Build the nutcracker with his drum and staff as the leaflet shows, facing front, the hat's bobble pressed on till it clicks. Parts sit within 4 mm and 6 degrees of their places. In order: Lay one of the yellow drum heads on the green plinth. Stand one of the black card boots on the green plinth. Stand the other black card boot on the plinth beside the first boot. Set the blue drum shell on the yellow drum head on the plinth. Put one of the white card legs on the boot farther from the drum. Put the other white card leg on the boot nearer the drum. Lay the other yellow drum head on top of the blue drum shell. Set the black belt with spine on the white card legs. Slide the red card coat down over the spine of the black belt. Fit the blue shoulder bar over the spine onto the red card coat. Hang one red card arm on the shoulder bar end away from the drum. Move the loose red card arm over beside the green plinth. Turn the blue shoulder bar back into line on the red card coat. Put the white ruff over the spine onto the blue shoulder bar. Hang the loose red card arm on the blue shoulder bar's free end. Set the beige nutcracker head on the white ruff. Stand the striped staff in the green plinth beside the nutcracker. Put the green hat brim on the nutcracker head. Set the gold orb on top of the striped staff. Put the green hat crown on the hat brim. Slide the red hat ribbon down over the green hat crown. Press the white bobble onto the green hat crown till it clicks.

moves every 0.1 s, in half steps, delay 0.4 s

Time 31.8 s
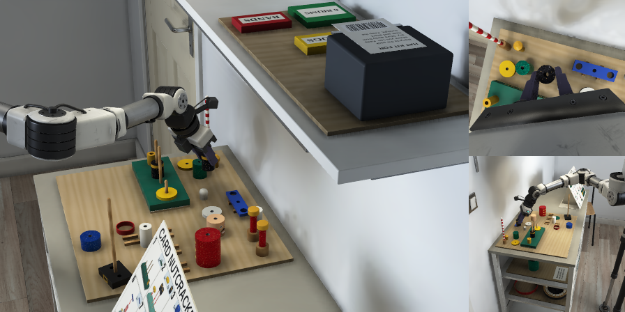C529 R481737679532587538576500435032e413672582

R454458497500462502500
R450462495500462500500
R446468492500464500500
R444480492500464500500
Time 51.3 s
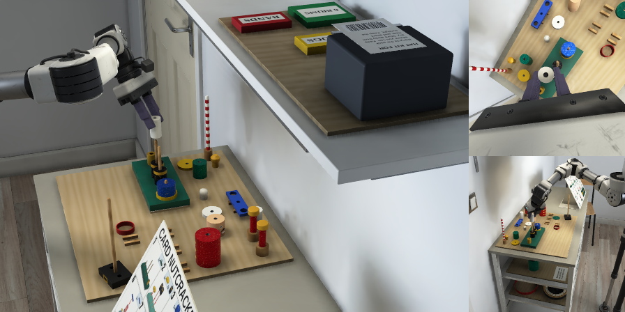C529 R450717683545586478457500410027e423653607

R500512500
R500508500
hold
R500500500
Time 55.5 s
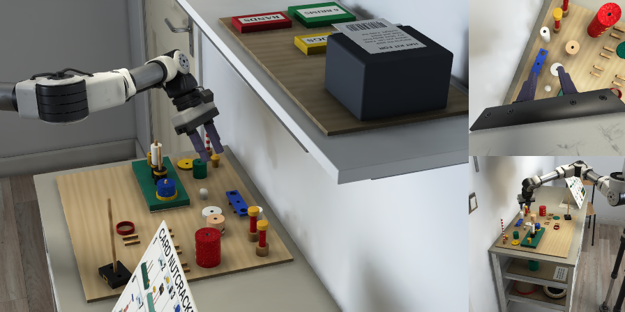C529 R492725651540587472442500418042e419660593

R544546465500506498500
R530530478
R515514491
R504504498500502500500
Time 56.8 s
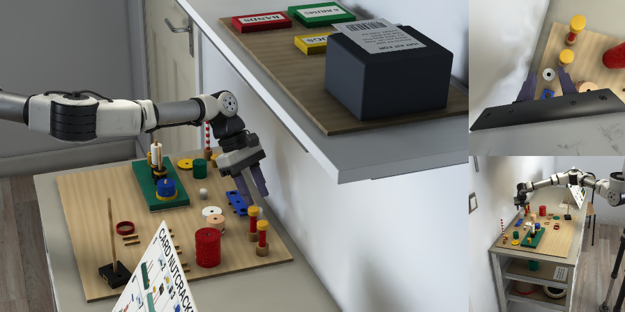C529 R514741635538587468435500424042e422672598

R500528500
R500514500
hold
hold
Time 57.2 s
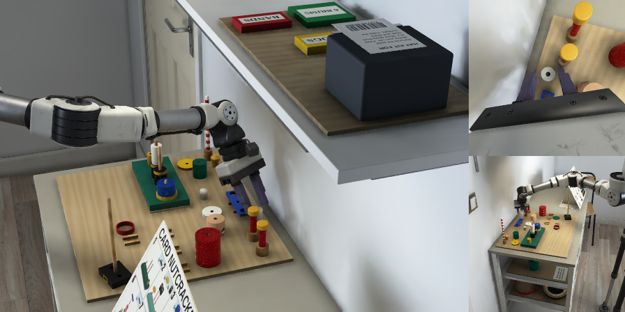C529 R513750635538587468435500424042e422676599

R500500500500500500483
hold
hold
hold
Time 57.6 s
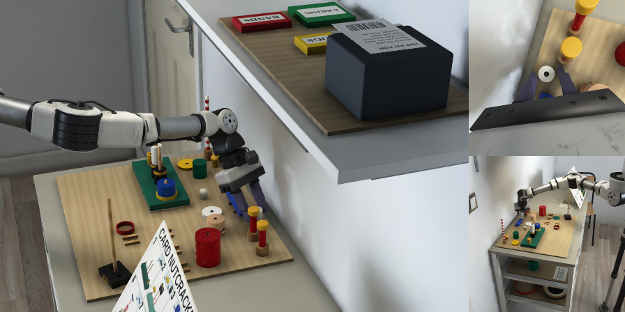C529 R513752635538587468435500424042e422677600

hold
hold
R496488502
R489472507
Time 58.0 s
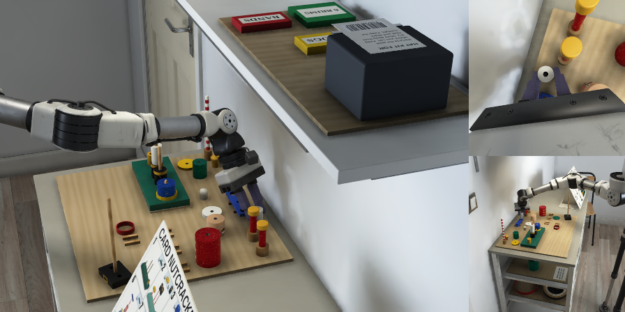C529 R513752635538587468435500424027e422677600

R473454518500502500500
R456444531500504500500
R443436540500508500500
R437432544500510500500
R435430546500510500500
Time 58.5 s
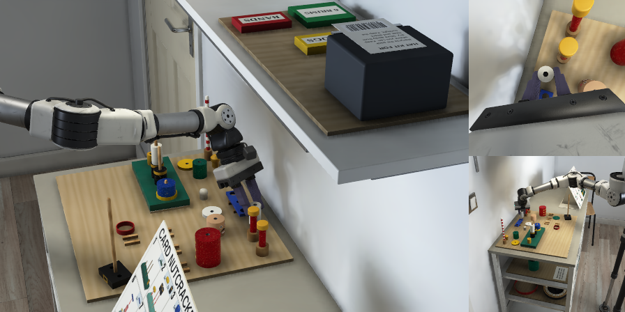C529 R512748636538587468434500424027e422675599

R433432546500510502500
R431436549500512502500
R426442553500512502500
R420456557500510500500
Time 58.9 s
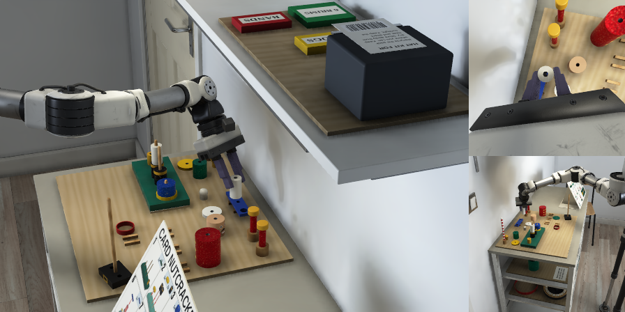C529 R499734644536587466430501428027e421667596

R416468558500510500500
R414480560500510502500e506468528
R414490560500510502500e507462539
R414498558500512500500e511478543
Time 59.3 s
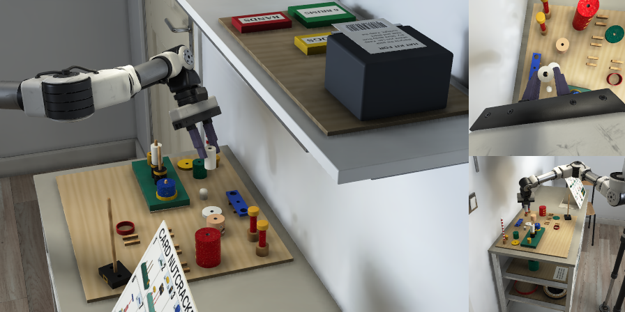C529 R483721655533587463425501434027e420659597

R420500557500510500500e509474543
R441500542500506502500e505468542
R462500528500504502500e502476528
R481502513
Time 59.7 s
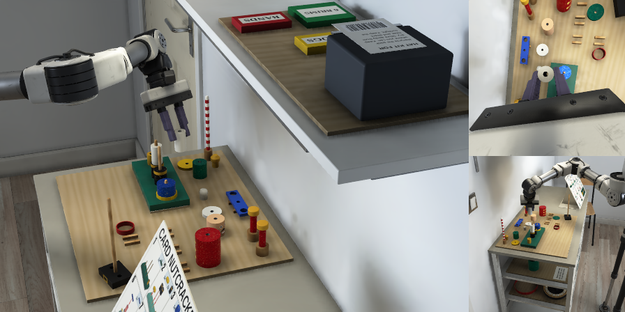C529 R465717667531586460420501440027e421652603

hold
hold
hold
hold
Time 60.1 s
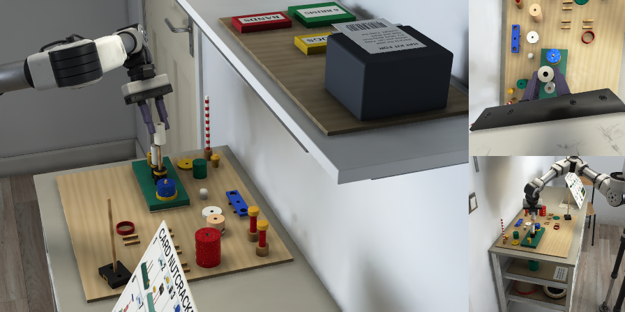C529 R453717675529586459418501443027e423647611

R500504500500502500500
R498510500
R498516500
R498516500
R500516500
R500514500
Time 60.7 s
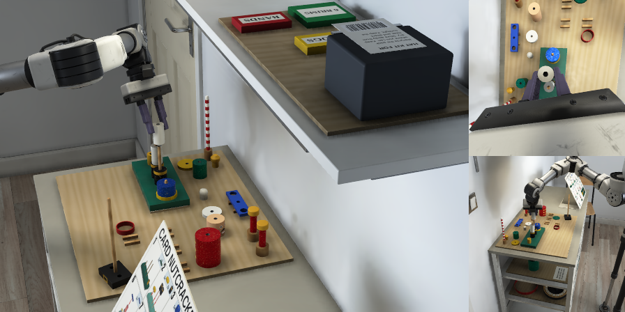C529 R453718675528587459417500444027e423647612

hold
R500502500
hold
hold
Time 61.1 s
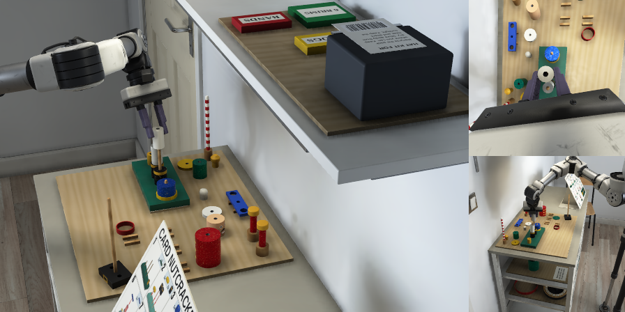C529 R452721675528587459417500444027e424649612

R500514500
R500532500
R500554500
R500564500
R500552500
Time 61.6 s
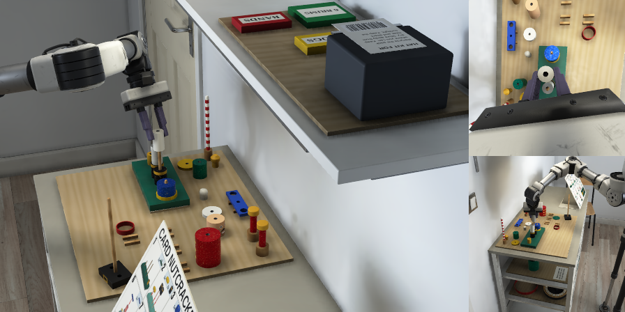C529 R452722675528587459417500444027e424649612

R500530500
R500512500
hold
hold
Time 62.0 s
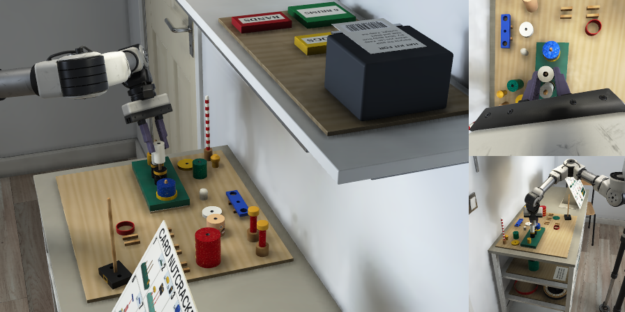C529 R452732675528587459417500444027e425655613

R500500500500500500515
hold
hold
hold
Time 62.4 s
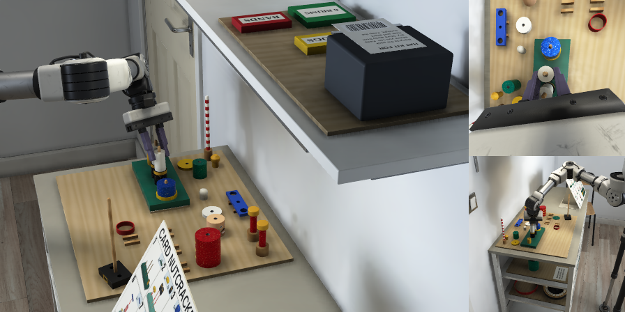C529 R452736675528587459417500444027e426657613

hold
hold
R498486504
R495472508
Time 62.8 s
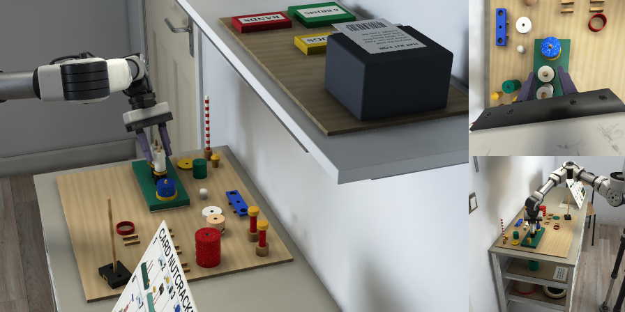C529 R452736675528587459417500444042e426657613

R491466511502498500500
R493468514502496502500
R500468524502488502500
R506466536504480502500
R513472539504478504500
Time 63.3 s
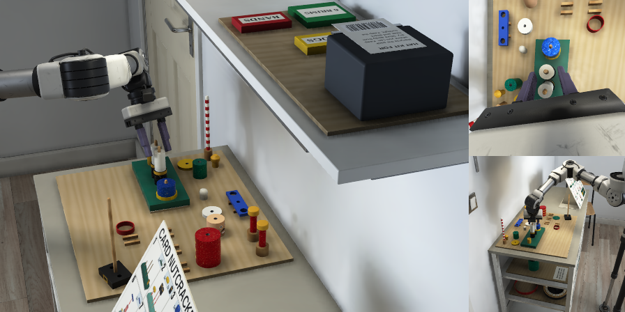C529 R452732676528587459417501444042e425655614

R520480537504480504500
R522488534504482502500
R522496532504484502500
R526514538504478504500
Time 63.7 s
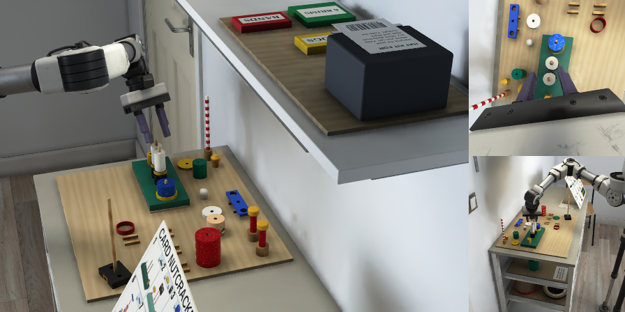C529 R452725682531588464424501435042e425652615

R533534548506472506500
R533552548506468506500
R529562544506464506524
R524568538505464508500
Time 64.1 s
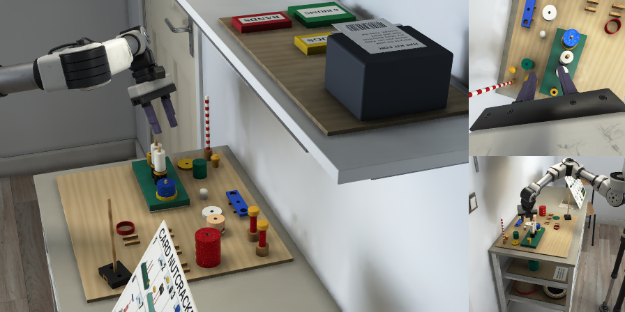C529 R457723689533590471433500426042e426651618

R520570533505466508500
R520570531503466508500
R518566529503468508500
R512550523504476504500
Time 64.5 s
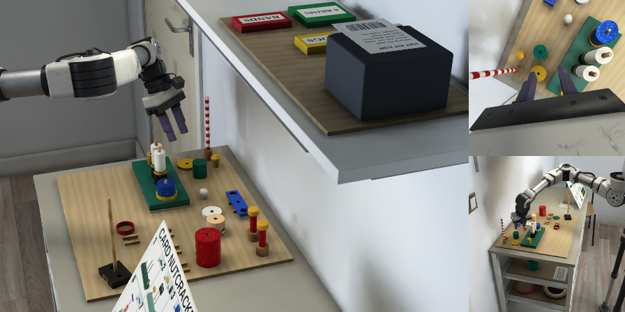C529 R463735700533593483454500411042e428658623

R507530515502484502500
R504514506
R502504502
R500500500
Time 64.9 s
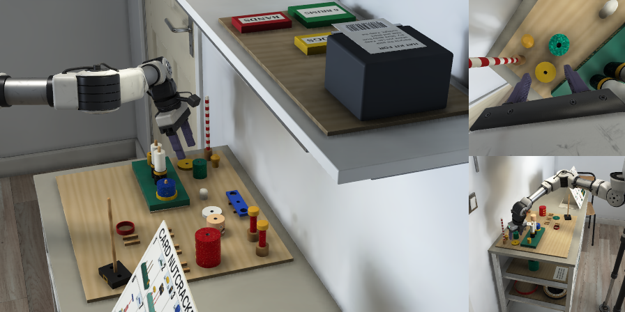C529 R467750707530595493478500402066e429670626

hold
hold
hold
R500512500
R500524500
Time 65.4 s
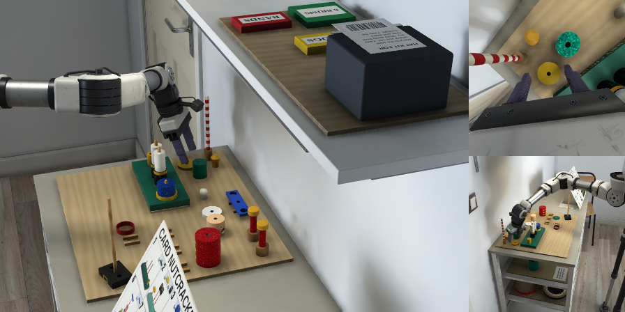C529 R468752708530595494481500402066e429671626

R500530500
R500528500
R500518500
hold
hold
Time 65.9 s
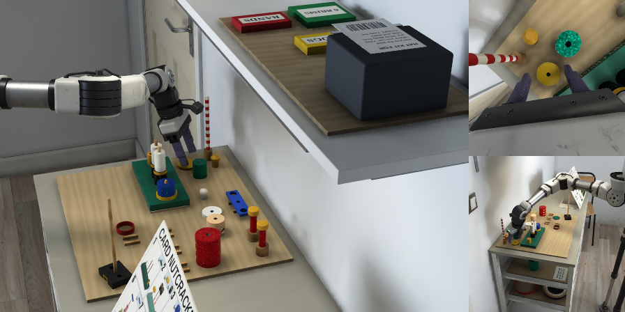C529 R468755708530595494481500402066e429673627

R500500500500500500483
hold
hold
hold
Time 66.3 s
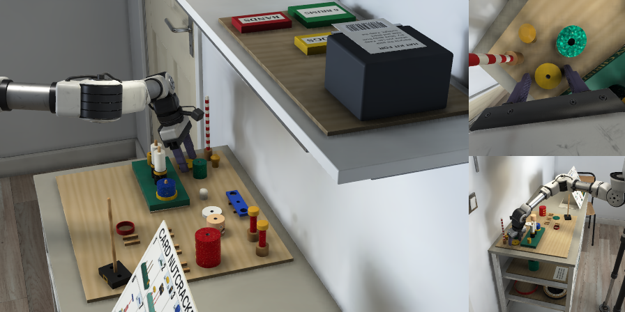C529 R468758708530595494481500402066e429674627

hold
hold
R500500500500500500497
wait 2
R500484500
R500464500
R500436498500502500500
R500418498502506500500
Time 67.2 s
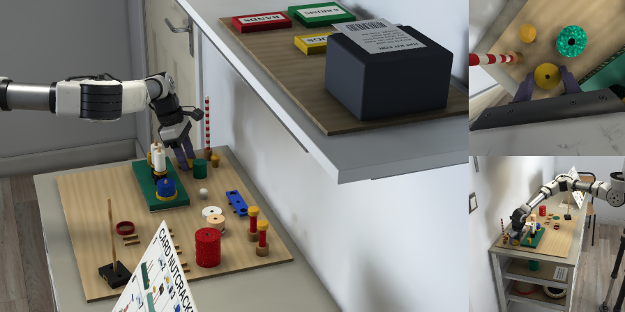C529 R468759708530595494481500402051e429674627

R503418484500508500500
R506430464500510500500
R514450435500510500500
R520468411500512502500
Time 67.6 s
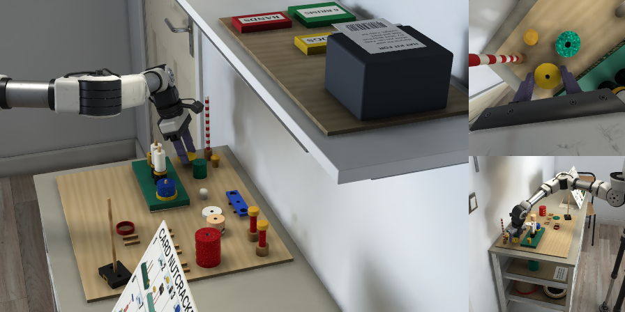C529 R468748707530595494480500402051e429668625

R519486397500512502500
R513498393500512500500
R495508393500512500500
R475514398498512500500
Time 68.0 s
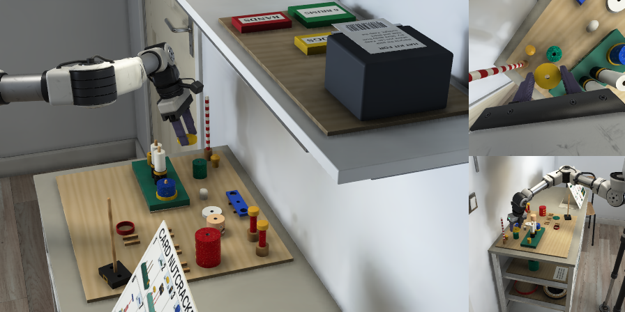C529 R470735697530595492473501404051e426661614

R454518411498512500500
R441518428500512500500
R447516452500508500500
R462512473500506500500
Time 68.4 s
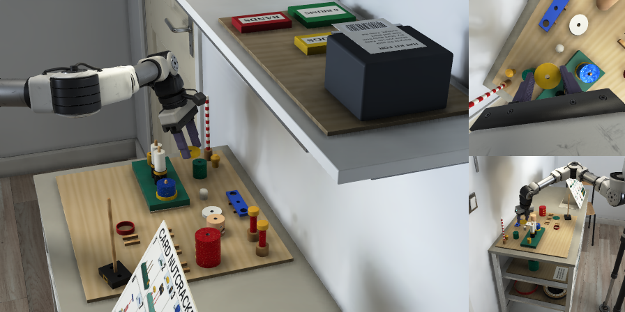C529 R472734677529595490465501406051e422659601

R481506489
R494502496
hold
hold
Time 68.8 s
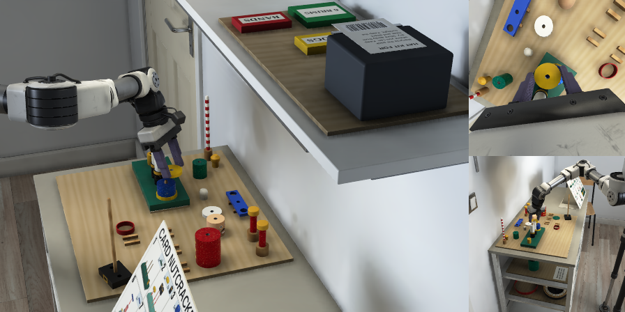C529 R460738661529595488457501410051e413658585

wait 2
R500506500
R500512500
R500514500
R502514500
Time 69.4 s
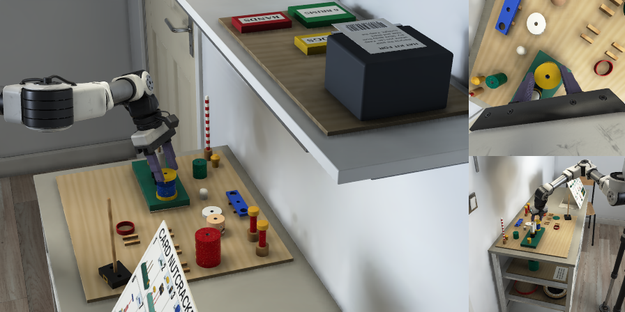C529 R459739660528595487456501410051e413658585

R500514500
R500512500
R500508500
hold
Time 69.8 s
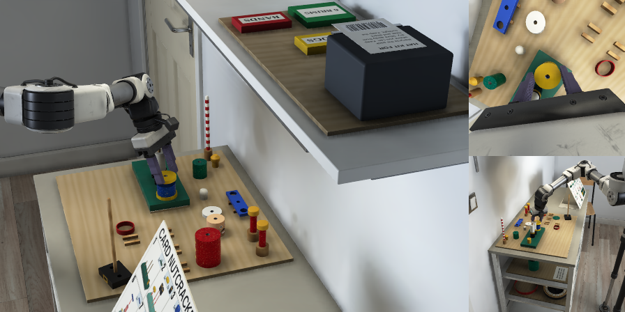C529 R459741660528595488456501410051e413659585

hold
hold
R500500500498500500515
hold
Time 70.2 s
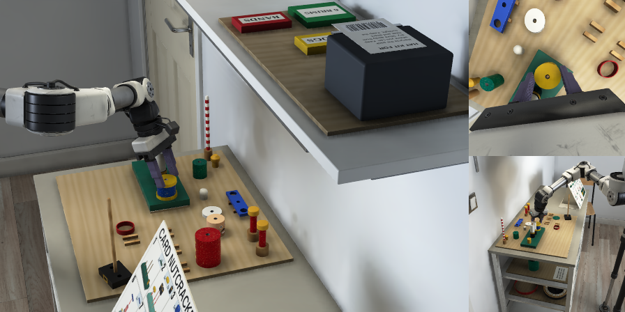C529 R459743660528595487456501410051e414661585

hold
hold
hold
hold
hold
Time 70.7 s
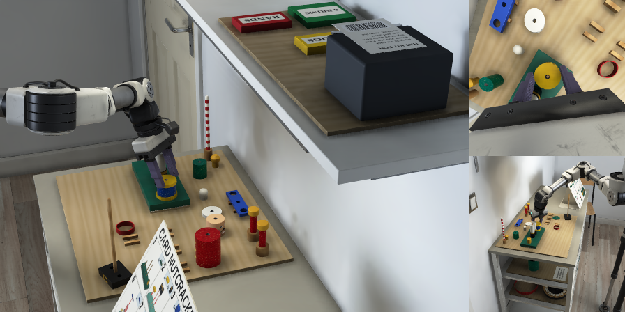C529 R459743660528595487456500410051e414660586

hold
R499490492
R493478480500500500464
R487466457500506500500
R481460433498510496500
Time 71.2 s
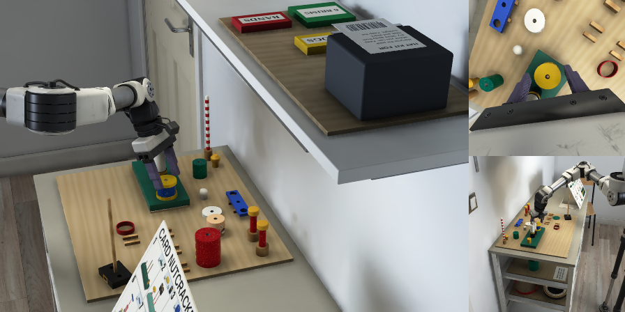C529 R459743660528595487456500410066e414660586

R476456416496516494500
R472454408494520494500
R472452408494522494500
R472452406494522494500
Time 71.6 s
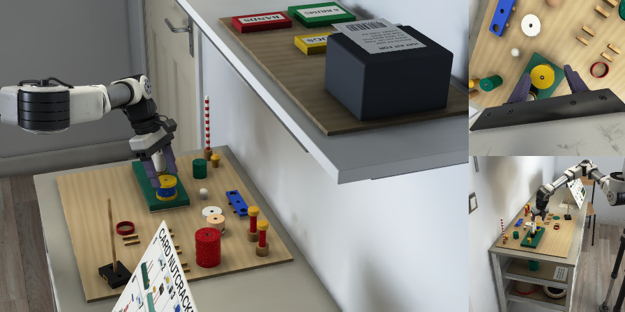C529 R457738653528595486454500411052e408656578

R474452406494522494500
R472454406492522493500e423488453
R472454406492522493500e423508453
R472452406492522493500e420496461
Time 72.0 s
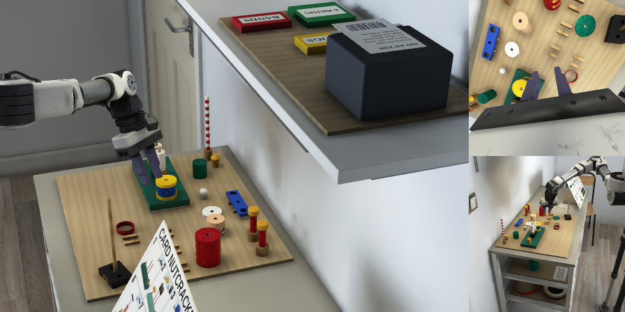C529 R452729636531593479443500418030e397649569

R472452406492522493500
R472452408492520495500e422496471
R472454410494516498500e420516469
R474460416496510498500e421510477
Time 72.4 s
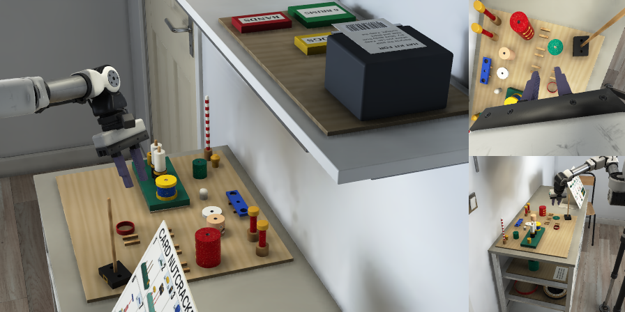C529 R446719615531590470430500428030e380646559

R480470437
R489480461
R495490482
hold
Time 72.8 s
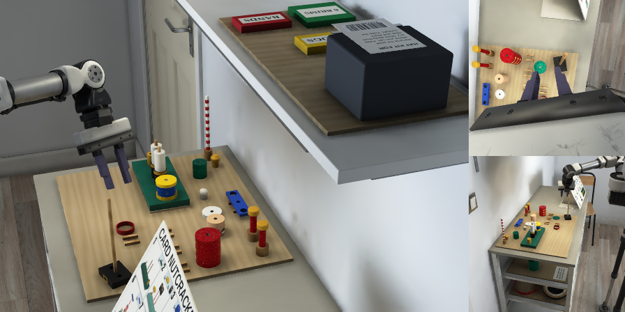C529 R440707592530587461420500440030e357645550

hold
hold
hold
R500514500
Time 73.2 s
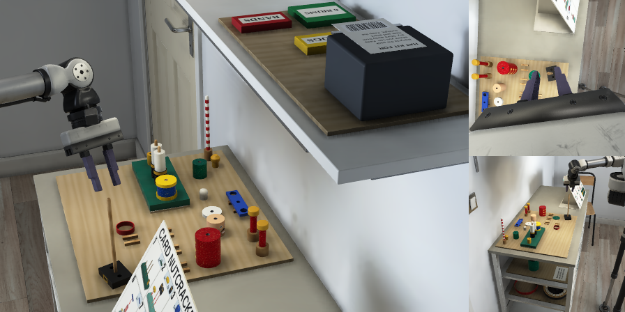C529 R438703585530587460420500440030e352645550

R500530500
R502546500
R502558500
R500564500
R500562500
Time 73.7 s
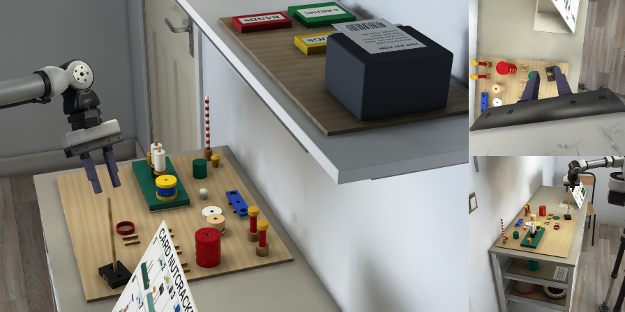C529 R438705585530587460420500441030e352645549

R500550500
R500534500
R500518500
hold
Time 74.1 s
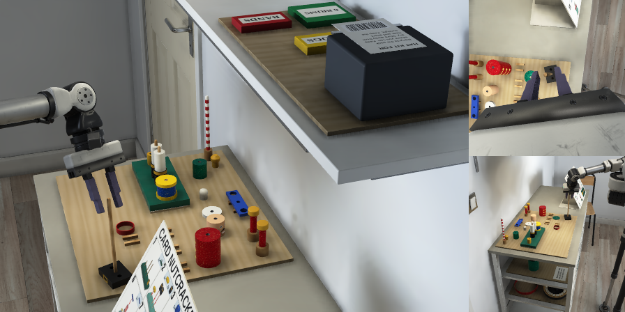C529 R438719585530587460420500440030e355652548

hold
R500500500500500500477
hold
hold
